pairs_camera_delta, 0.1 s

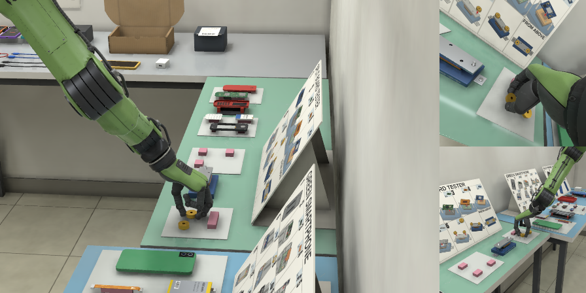R -65 151 1705, 1 91 42, 99 5 -12, 21, tips 15 27 125, 24 63 125, 6 63 126, -10 40 66. Base. Camera 869, -2 -91 -42

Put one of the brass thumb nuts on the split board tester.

position x=-1 y=-6 z=-2 grip=-16 thumb thumb_x=+1 thumb_y=+9 thumb_z=-2 index index_x=+0 index_y=-4 index_z=-1 middle middle_x=+0 middle_y=-1 middle_z=-1 ring ring_x=+0 ring_y=+0 ring_z=-3
